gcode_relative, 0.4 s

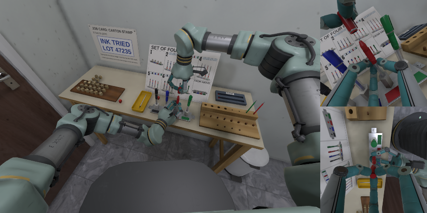R 570 -122 184, 0 0 -100, -65 76 0, 10, tips 0 -14 132, 11 5 132, -11 7 132. L 573 -117 84, 82 -57 0, -57 -82 0, 2, tips 0 16 146, 4 -3 146, -6 -3 146. Base. Camera 107 -5 593, 66 -3 -75, -5 -100 0

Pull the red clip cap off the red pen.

T1 G91 G1 X0.0 Y0.0 Z0.0 A0.0 B0.0 C0.0 S0.0
T2 G91 G1 X3.0 Y-1.2 Z1.1 A0.0 B0.0 C0.0 S9.7
T2 M100 (index) 3.6 0.2 0.2
T2 M100 (middle) -4.2 0.2 1.0
